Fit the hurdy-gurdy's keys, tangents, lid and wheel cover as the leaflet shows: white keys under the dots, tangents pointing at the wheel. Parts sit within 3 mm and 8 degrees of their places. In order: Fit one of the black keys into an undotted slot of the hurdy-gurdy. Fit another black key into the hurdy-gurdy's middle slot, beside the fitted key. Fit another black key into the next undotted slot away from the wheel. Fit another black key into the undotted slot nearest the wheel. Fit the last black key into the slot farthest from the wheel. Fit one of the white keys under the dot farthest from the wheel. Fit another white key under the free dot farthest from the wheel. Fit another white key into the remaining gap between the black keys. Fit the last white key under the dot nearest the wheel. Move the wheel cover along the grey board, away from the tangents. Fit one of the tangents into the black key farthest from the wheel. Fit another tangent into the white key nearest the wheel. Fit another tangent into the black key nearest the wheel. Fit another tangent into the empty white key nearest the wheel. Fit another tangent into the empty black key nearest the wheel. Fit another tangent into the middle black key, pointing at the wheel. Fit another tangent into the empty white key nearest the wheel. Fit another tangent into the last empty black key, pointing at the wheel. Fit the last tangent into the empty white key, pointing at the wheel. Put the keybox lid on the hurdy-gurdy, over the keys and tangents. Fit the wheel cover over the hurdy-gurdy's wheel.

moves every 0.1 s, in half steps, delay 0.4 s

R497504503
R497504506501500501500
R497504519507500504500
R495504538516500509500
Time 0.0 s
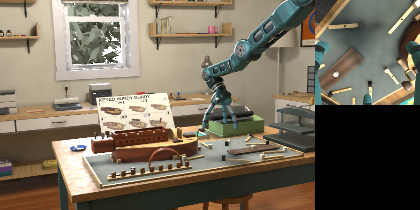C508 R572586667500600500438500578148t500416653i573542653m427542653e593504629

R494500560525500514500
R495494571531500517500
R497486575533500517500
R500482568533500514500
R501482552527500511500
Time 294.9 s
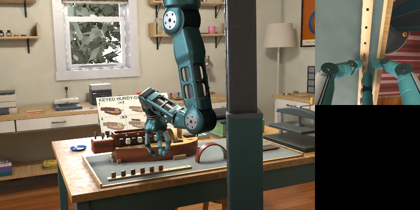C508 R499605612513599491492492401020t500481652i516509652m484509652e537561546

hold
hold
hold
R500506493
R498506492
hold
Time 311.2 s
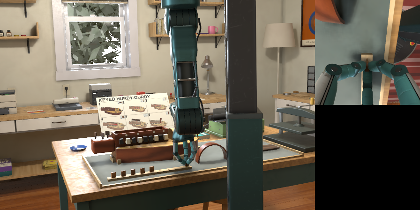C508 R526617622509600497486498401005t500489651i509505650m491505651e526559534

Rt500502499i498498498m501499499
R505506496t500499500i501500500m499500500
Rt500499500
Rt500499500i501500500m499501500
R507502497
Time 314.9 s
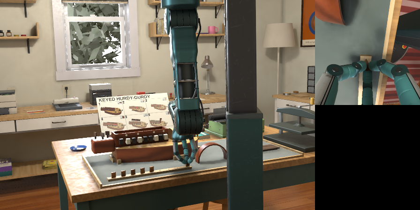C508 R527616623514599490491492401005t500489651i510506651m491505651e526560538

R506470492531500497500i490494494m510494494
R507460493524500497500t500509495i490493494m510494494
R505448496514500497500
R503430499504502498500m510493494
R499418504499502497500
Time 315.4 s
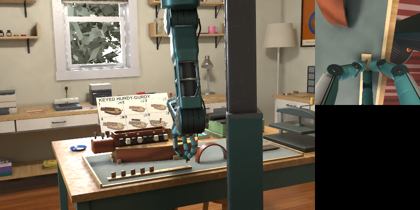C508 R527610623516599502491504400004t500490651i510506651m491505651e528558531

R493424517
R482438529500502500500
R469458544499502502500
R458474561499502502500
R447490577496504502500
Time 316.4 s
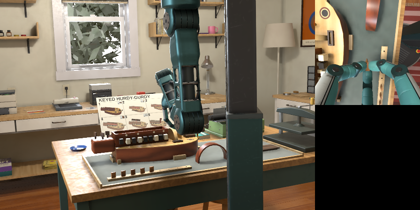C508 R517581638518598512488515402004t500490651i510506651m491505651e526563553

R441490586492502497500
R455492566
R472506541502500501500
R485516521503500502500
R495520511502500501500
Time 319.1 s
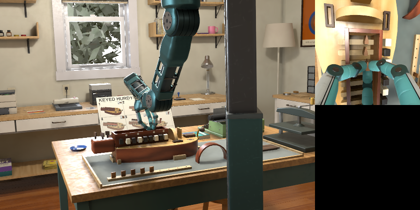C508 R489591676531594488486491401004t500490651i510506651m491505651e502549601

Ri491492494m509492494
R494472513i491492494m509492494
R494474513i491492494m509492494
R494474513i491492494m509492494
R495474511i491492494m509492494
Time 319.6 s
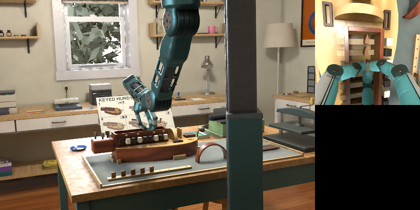C508 R489592675532594487486491401004t500490651i510506651m491505651e502548601

R495474511t500509495i491492494m509492494
R494474513i491492494m509492494
Ri491492494m509492494
R495470514i491492494m509492494
Ri491492494m509492494
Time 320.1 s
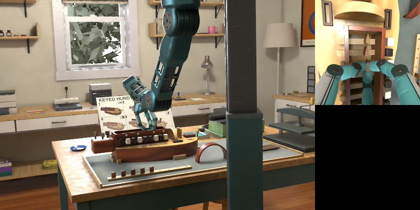C508 R489593675532594487486491401004t500490651i510506651m491505651e502548601

Ri491492494m509492494
Ri491492494m509492494
R494470513516500509500i491492494m509492494
R494470513519500511500i491492494m509492494
Ri491492494m509492494
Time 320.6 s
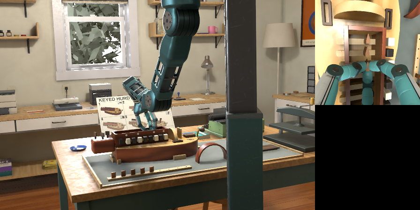C508 R489594675532594487486491401004t500490651i510506651m491505651e502549601

Ri491492494m509492494
Ri491492494m509492494
Ri491491494m509492494
R495472511i491491494m509492494
Rt500508496i493493495m507494495
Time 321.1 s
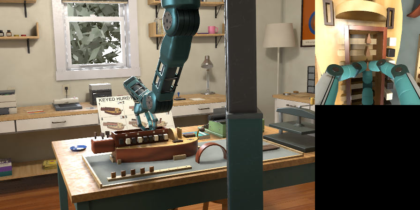C508 R489594676530595490487494401004t500490651i510506651m491505651e503550599

R495474511t500503499i497497499m503498499
Rt500499500i501500500m499500500
hold
Rt500498500i501501500m499501500
Rt500497500i502501500m498501500
Rt500496500i503502500
R495472514513500506500
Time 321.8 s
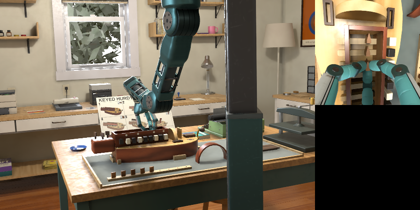C508 R489594676530595490487494401006t500489651i510506651m490506652e503550599

Rt500495501i504502501
Rt500495502
Rt500494502i505503502
hold
R495470514t500493502
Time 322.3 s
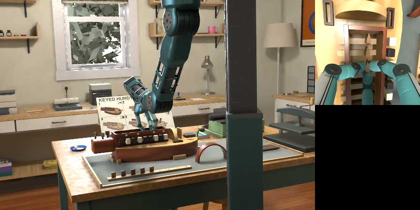C508 R489594675530595491487494401008t500489650i511506650m488507652e503550599

Rt500493503i506503503
Rt500493503
hold
Ri506503503
R495470514t500492503i507504503m499501500
R495460511t500491503i508504503
R497446505509500504500
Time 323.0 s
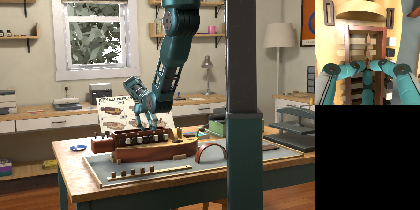C508 R489594675530595491487495401010t500487650i512507650m488507652e503550599

R499444480i506503501
R499450448507500505500t500503499i502501500m498501500
R500458415504500505500i497498499
R503464390503498507500m497501501
R501480382502498508500i498499500
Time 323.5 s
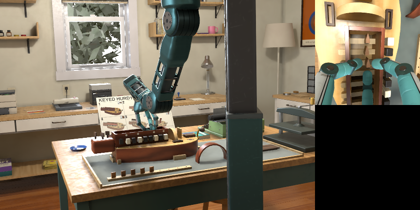C508 R489591675530595491487494401020t500479653i517510652m487507652e503550599

R502496385500498510500
R502516387499498512500
R501538389499498512500
R503562390499498512500
R503576390499498512500
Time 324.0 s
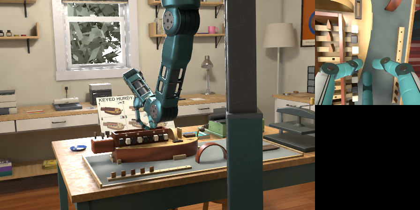C508 R489584652527596491488494401020t500482652i516509652m485509652e508558584

R503578397499498509500
R502576409498498506500
R501564432
R501550457
R500528478
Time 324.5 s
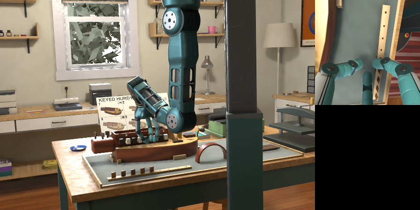C508 R490595624517598492491494401020t500482652i516509652m484509653e524563559

R500512490
hold
hold
hold
hold
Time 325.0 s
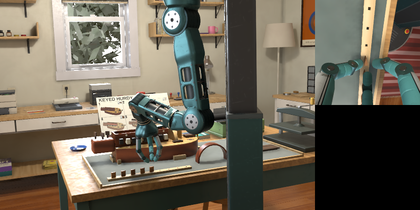C508 R490609609514599492492493401020t500482652i516509652m484509653e536562550

R498504492
R498506489
hold
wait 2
R498522492
R498538492498502499500
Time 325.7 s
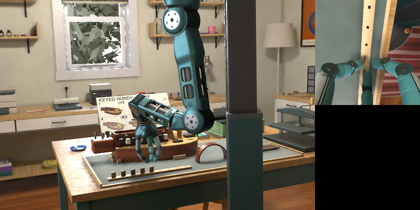C508 R490609609514599491492493401020t500482652i516509652m484509653e536562550

R498538492
R499528494
hold
R500508493
Rm497502501
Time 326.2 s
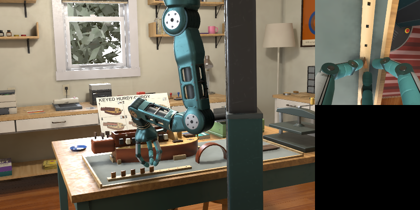C508 R490614608515598490491492401020t500482652i516509652m484509653e536562550

Rt500505500i496498500m502499501
Rm503498501
Rt500505500i496498500
Rt500504500i496498500m503498500
Rt500501499i498499499m503498498
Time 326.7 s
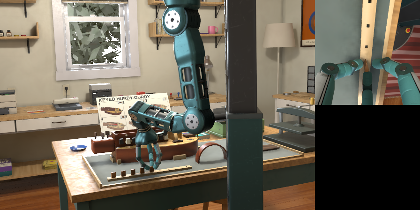C508 R490616608515598490491492401019t500482652i516509652m486508652e536562550

Rt500505497i493496496m508495495
Rt500509495i489493493m512493493
Rt500507497i492495496m508495496
hold
Ri492495496m508495496
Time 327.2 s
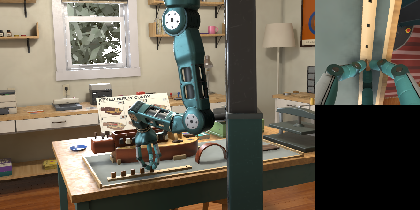C508 R489616609515598490491492401008t500488652i511507652m490506652e536562550

Rt500507497
Ri491495495
Ri491494495m509495495
R500498493i491494495
R500488493502500501500t500508496i491494495m509494495
R500476493505500503500i491494494
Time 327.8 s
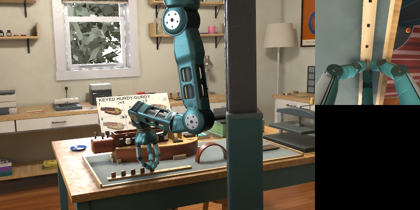C508 R489616609514598491491492401005t500489652i510506652m492505652e536562550

R502466494507500505500i490493494m510494494
R501450491508500506500t500509496i490493494
R501430491507500505500
R499416494505500503500t500509495i490493493m511493493
R499410502505500503500i490493494m511493493
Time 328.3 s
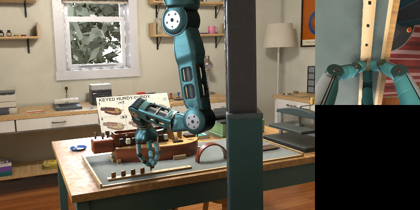C508 R489612609513599493491494401004t500489652i510506651m492505652e537562550

R498420513504500501500i490492494m511493493
R495436528i490492494m511493493
R492454550501500498500i490492493m511493493
R492472572i490492493m511493493
R491486591501500496500i490492493m510493493
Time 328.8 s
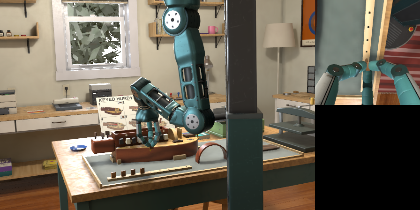C508 R489590610508600499491499400004t500490652i510506651m492505651e536562551

R488496609498502492500t500510495i490492494m510493493
R486500622495504489500i490492494m510493494
R487502625493506485500i490492494m510493494
R488500623494506484500i490492494m510493494
R487494617500504486500i490492494m510493494
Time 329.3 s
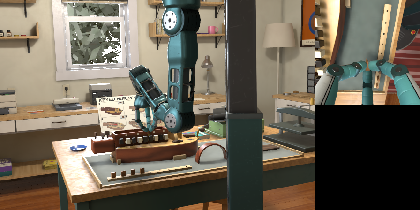C508 R487581629511599499492500400004t500490651i510506651m492505651e520563563

R489490604504504491500i490492494m510493494
R489492582i490492494m510492494
R493500556507502500500i490492494m510492494
R494514530i490491494m510492494
R495520511506500502500i490491493m510492493
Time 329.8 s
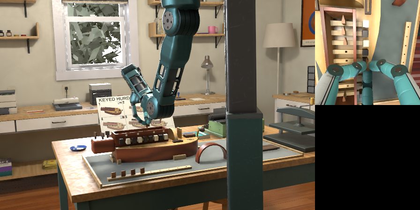C508 R484580663523597492486496401004t500490651i510506651m492505651e504554590

R495514507503498502500i490491493m510492493
R495500507505500503500i491491493m510492493
R495488507i491491494m510492494
Ri491491494m510492494
Ri491491494m510492494
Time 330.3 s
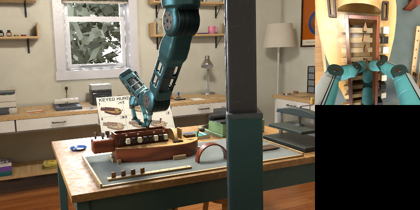C508 R483585673526596490485494401004t500490652i510506651m492505652e500549600

R495474507i491491494m510492493
Ri491491494m510492493
Ri491491494m510492493
R496470512i491491494m510492493
Ri491491494m510492494
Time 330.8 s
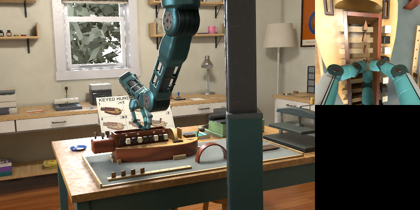C508 R483589673527595488485492401004t500490652i510506651m492505652e500548600

Ri491491494m510492494
R496472509i491491494m510492494
Ri491491494m510492493
Ri491491494m510492493
R495482511i491491494m510492493
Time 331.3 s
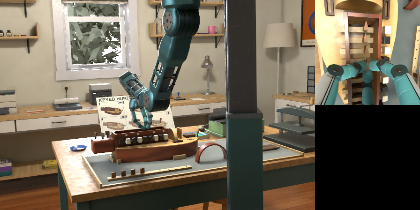C508 R483588673527595488485492401004t500490652i510506651m492505652e500548600

R494494513512504508500i491490494m509492494
R492492512i491490494m509492494
Ri491490494m509492494
Ri491490493m509492493
Ri491490493m509492493
Ri491490493m509492493
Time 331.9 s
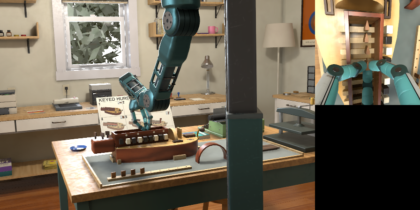C508 R483590674527596488484492402004t500490652i510506651m492505652e500548600

R495472511t500511494i492490494m509492494
Ri492490494m509492494
R495474511i492490494m509492494
R495476511i492490494m509492494
R495478511i492490494m509492494
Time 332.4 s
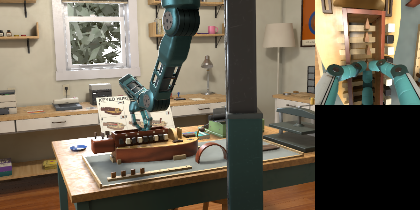C508 R483592674527596487483492402004t500490652i510506651m492505651e500548600

R495478511i492490494m509492494
Ri492490494m509492494
R492472512i492490494m509492494
Ri492490494m509492494
R494470513t500510495i492490494m509492494
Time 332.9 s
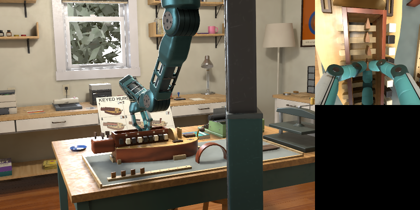C508 R483593674526596488483492402004t500490651i510506651m492505651e501548600

Ri492490494m509492494
Ri492490494m509492494
Rt500506497i495494497m505495497
Rt500501500i499499500m501499500
Rt500499500i501500500m499500500
R493470514t500498500i501501500m499501500
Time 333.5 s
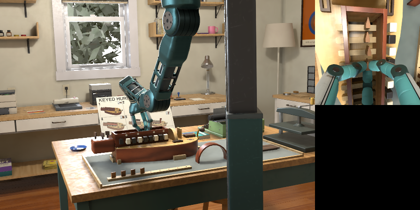C508 R483594673527596487483492402004t500490651i510506651m492505651e501549600

Rt500498499i502501499m499501499
Rt500496500i503502500m498501499
R493470514t500495500i504502500m498501499
Rt500494501i505503501m498501500
hold
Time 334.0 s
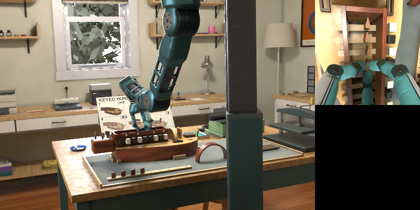C508 R483594673527595487483492402006t500489652i510506652m490506652e500548600

Rt500493502i506503502
Rt500493503i507504503
R494468515t500492503
Ri508505504
Rt500492503
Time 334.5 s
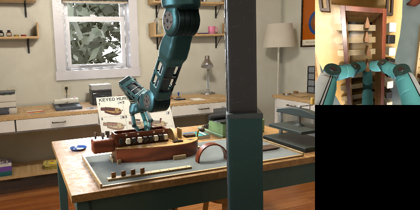C508 R483594673527595487483492402008t500488650i510506649m488507651e500549600

Ri508505504
Rt500492503i509505504
R494470515t500492503i509505504
Ri509505504
R494466513t500489504i512507505m497502501
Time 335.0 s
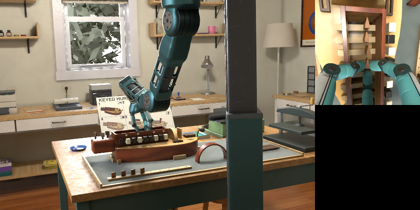C508 R483594673527595487483492402010t500487650i511507650m488507651e500549600

R495452511t500488504i513507505
R497444498t500489503i513507504m497502501
R496446471508500506500i511507503
R497454434505500503500t500503499
R497458403507500505500t500507498i496498499
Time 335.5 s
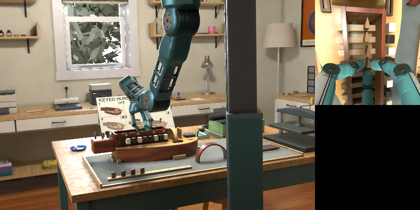C508 R483593673527596488483492402015t500483652i514508651m487507652e500549600

R495468380504498505500t500507498i492495498
R494484375502496508500i492495498
R495502380502494511500i495497498
R496524386502494511500
R498546387500496510500
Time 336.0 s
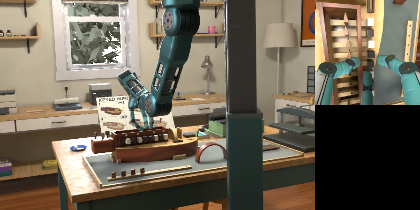C508 R483586660526596487483492402030t500477654i525514655m485509652e502553591

R496568386499496509500
R496578390499494509500
R497578398
R498568418499498504500
R497556444
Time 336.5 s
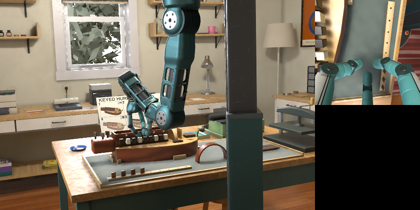C508 R481588629518598491489493401021t500481653i517510652m484509652e514562569

R498540467
R500520483
hold
hold
hold
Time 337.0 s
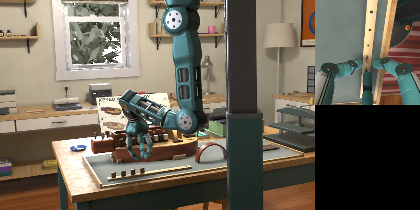C508 R481606607514599491492492401021t500481653i517510652m484509652e530563555

hold
R500504493
R498506492
hold
R498504492
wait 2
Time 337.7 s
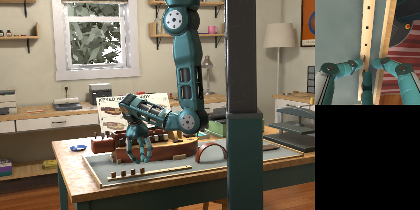C508 R481608606514599491492492401021t500481653i517510652m484509652e531563555

R500522493501502498500
R498538492499502497500
R498538492
R498528492
R500516493
hold
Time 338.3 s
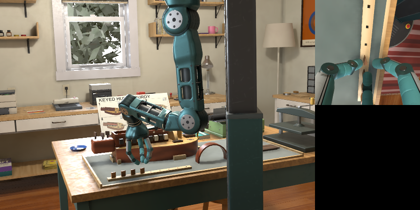C508 R480610605514599491491492401021t500481653i517510652m484509652e532563555

Rm497502501
Rt500503500i498499500m500500501
Rt500505500i496498500m502499501
Rt500505500i496498500m502499501
Rt500505500i496497500m503498501
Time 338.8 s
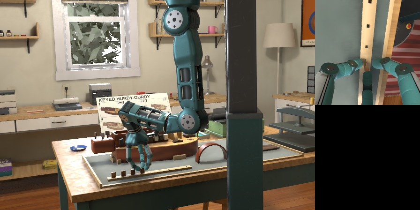C508 R480616605515598490491492401019t500481653i517510652m486508652e531563555

Rt500504500i496497500
Rt500504498i496498498m504497498
Rt500506496i493496495m509495494
Rt500505497i494497496m507496495
Rt500505497i493496496m507496495
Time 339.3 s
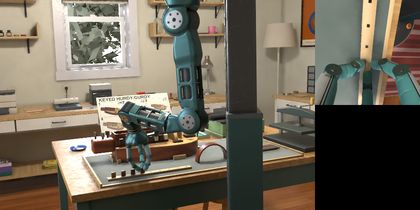C508 R480616605515598490491492401011t500487653i513507653m488507653e532563555

Rm507496496
hold
hold
R500492493502500501500
R500480493503500502500
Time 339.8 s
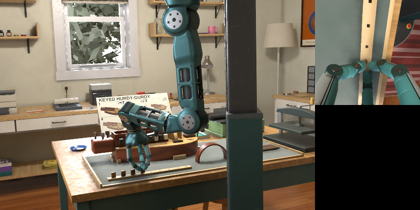C508 R480616605515598490491492401005t500489651i510506651m491505651e531563555

R501472491507500507500
R501464491511500512500
R501446491511500512500
R501426491510500510500
R501414496508500506500t500506497i493496496m508495496
